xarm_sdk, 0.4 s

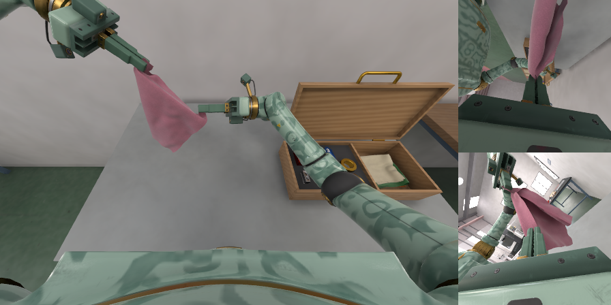R 473 75 313, -15 98 9, 72 18 -67, 2. L 477 193 434, -11 -77 -63, 99 -14 0, 2. Base. Head 0 54. Camera 124 0 591, 58 0 -81, 0 -100 0
right.set_servo_cartesian([473.5, 75.3, 312.9, -82.1, -47.7, 3.0])
right.set_gripper_position(13)
left.set_servo_cartesian([476.5, 192.6, 433.7, 179.6, 50.8, 81.4])
left.set_gripper_position(18)
base.move(0.0, 0.0, 0.0)
head.move(0.1, 54.4)

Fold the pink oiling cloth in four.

right.set_servo_cartesian([481.8, 53.5, 307.0, -96.0, -57.5, 14.5])
right.set_gripper_position(0)
left.set_servo_cartesian([484.7, 196.1, 411.3, 179.6, 51.8, 83.7])
left.set_gripper_position(0)
head.move(0.0, 54.4)
